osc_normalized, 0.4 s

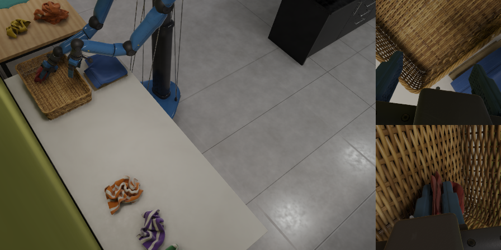R 717 -326 843, 71 -12 -70, 69 -12 72, 14. L 595 -71 1020, 22 -18 -96, -87 -48 -11, 94. Base. Camera 1211 1328 2554, -45 -33 -83, -68 73 8

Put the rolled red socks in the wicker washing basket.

[0.000, -0.001, -0.002, 0.000, 0.000, 0.000, 0.01, 0.000, 0.000, 0.000, 0.000, 0.000, 0.000, -1.00, 0.000, 0.000, 0.000]
